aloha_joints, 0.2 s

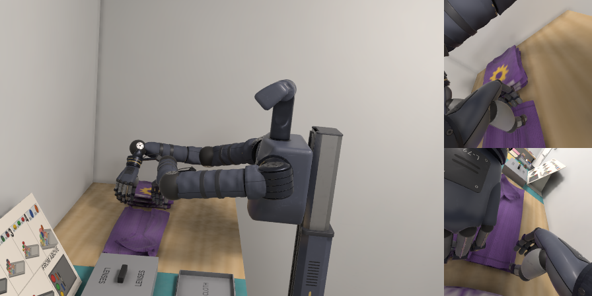R joints 64 42 -57 69 99 -78 -62, 604 -242 856, 0 0 -100, 17 99 0, 27, tips 15 26 125, 21 67 126, 4 68 125, -12 68 122, -27 70 109. L joints 78 -7 -90 75 72 -52 10, 461 -245 851, 0 0 -100, -27 96 0, 25, tips 15 -27 125, 21 -67 125, 4 -67 125, -13 -68 121, -27 -70 109. Torso joints 625. Base. Camera 228 1734 1536, 1 -98 -21, -100 -3 9
[1.364, -0.126, -1.571, 1.311, 1.259, -0.908, 0.177, 0.26, 0.015, -0.027, 0.125, 0.021, -0.067, 0.125, 0.004, -0.067, 0.125, -0.013, -0.068, 0.121, -0.027, -0.070, 0.109, 1.120, 0.738, -0.993, 1.203, 1.732, -1.367, -1.081, 0.28, 0.015, 0.026, 0.125, 0.021, 0.067, 0.126, 0.004, 0.068, 0.125, -0.012, 0.068, 0.122, -0.027, 0.070, 0.109, 0.625, 0.000, 0.000, 0.000]

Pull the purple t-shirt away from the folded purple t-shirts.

[1.346, -0.133, -1.579, 1.294, 1.256, -0.894, 0.156, 0.26, 0.015, -0.026, 0.125, 0.021, -0.067, 0.126, 0.004, -0.067, 0.125, -0.013, -0.067, 0.121, -0.027, -0.069, 0.109, 1.095, 0.738, -0.993, 1.202, 1.727, -1.348, -1.094, 0.28, 0.015, 0.026, 0.125, 0.021, 0.067, 0.126, 0.004, 0.067, 0.125, -0.012, 0.068, 0.122, -0.027, 0.070, 0.109, 0.625, 0.000, 0.000, 0.000]
